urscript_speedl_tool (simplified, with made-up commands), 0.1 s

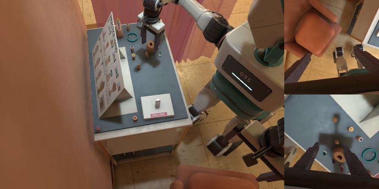R 29 849 721, -1 100 -3, -72 1 69, 72. L 299 665 122, 0 100 0, -60 0 80, 128. Base. Camera 1742, -1 89 46, 100 1 0

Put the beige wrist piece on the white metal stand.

right: speedl(in_tool([-0.145, 0.111, 0.118, -0.02, -0.09, 0.11]), a=5)
right: rq_move(112)
left: speedl(in_tool([0.000, 0.000, 0.000, 0.00, 0.00, 0.00]), a=5)
left: rq_move(0)
set_base([0.000, 0.000, 0.00])
